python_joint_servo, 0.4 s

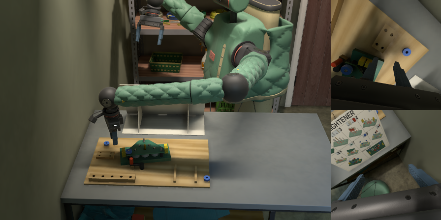R joints 139 41 -102 127 -67 67 -135, 550 -21 329, 33 27 -90, 64 -77 0, 110. L joints 111 45 -115 84 106 -82 27, 892 351 78, 0 0 -100, -14 -99 0, 39. Torso joints 445. Base. Camera 1322 1781 1140, -36 -77 -53, -90 44 -2
right.servo_j([2.422, 0.712, -1.786, 2.224, -1.176, 1.166, -2.349])
right.gripper.move(0.110)
left.servo_j([1.943, 0.787, -2.001, 1.464, 1.845, -1.440, 0.465])
left.gripper.move(0.039)
torso.move(0.445)
base.move(0.000, 0.000, 0.000)

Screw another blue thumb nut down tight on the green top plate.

right.servo_j([2.422, 0.712, -1.787, 2.225, -1.177, 1.165, -2.348])
left.servo_j([1.958, 0.720, -2.061, 1.449, 1.881, -1.387, 1.334])
torso.move(0.446)
